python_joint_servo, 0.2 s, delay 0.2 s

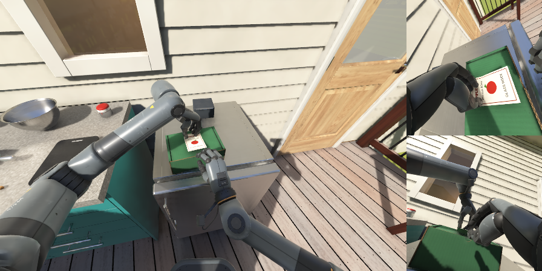R joints -5 38 -51 123 -91 -39 123, 436 3 119, 79 45 -41, 49 -6 87, 9, tips 17 34 123, 25 59 125, 6 60 124, -14 60 121. L joints 49 37 -40 105 60 -83 8, 578 45 108, -9 13 -99, -61 78 15, 26, tips 17 -26 124, 25 -68 124, 6 -68 124, -15 -69 121. Torso joints 633. Base. Head -1 45. Camera 128 -1 541, 71 -1 -70, -2 -100 0
right.servo_j([-0.094, 0.665, -0.889, 2.138, -1.594, -0.682, 2.142])
right.gripper.move(0.009)
right.move_thumb(0.017, 0.034, 0.123)
right.move_index(0.025, 0.059, 0.125)
right.move_middle(0.006, 0.060, 0.124)
right.move_ring(-0.014, 0.060, 0.121)
left.servo_j([0.859, 0.647, -0.691, 1.830, 1.045, -1.457, 0.134])
left.gripper.move(0.026)
left.move_thumb(0.017, -0.026, 0.124)
left.move_index(0.025, -0.068, 0.124)
left.move_middle(0.006, -0.068, 0.124)
left.move_ring(-0.015, -0.069, 0.121)
torso.move(0.633)
base.move(0.000, 0.000, 0.000)
head.move(-0.019, 0.779)

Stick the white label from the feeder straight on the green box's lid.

right.servo_j([-0.119, 0.688, -0.900, 2.157, -1.620, -0.696, 2.161])
right.gripper.move(0.011)
right.move_index(0.024, 0.061, 0.125)
right.move_middle(0.006, 0.060, 0.125)
left.servo_j([0.857, 0.641, -0.703, 1.806, 1.047, -1.453, 0.123])
left.gripper.move(0.034)
left.move_thumb(0.017, -0.025, 0.123)
left.move_index(0.026, -0.079, 0.126)
left.move_middle(0.006, -0.073, 0.126)
